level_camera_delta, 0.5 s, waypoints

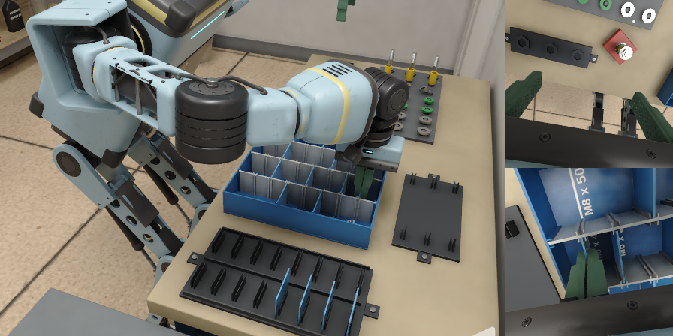R 209 582 705, 0 100 0, -93 0 36, 1. L 229 386 1161, -1 100 0, -34 0 -94, 110. Base. Camera 631, 0 60 80, 100 0 0

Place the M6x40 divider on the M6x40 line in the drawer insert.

R500501500500500500521 L500500500 B500500500
